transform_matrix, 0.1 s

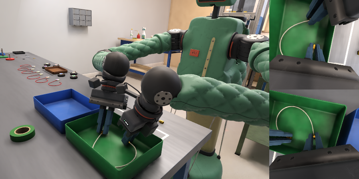R 940 68 20, 39 20 -90, 45 -89 0, 10. L 915 156 21, -1 -43 -90, -100 2 0, 10. Camera 1227 453 329, -69 -64 -34, -69 72 7
right matrix: 0.803 0.448 0.392 0.940 0.402 -0.894 0.198 0.068 0.439 -0.001 -0.898 0.020; gripper: 0.010
left matrix: -0.019 -1.000 -0.005 0.915 -0.902 0.020 -0.430 0.156 0.430 -0.004 -0.903 0.021; gripper: 0.010

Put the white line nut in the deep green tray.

right matrix: 0.803 0.449 0.392 0.940 0.402 -0.894 0.199 0.068 0.440 -0.002 -0.898 0.020; gripper: 0.021
left matrix: -0.019 -1.000 -0.005 0.915 -0.902 0.020 -0.430 0.156 0.430 -0.003 -0.903 0.021; gripper: 0.000
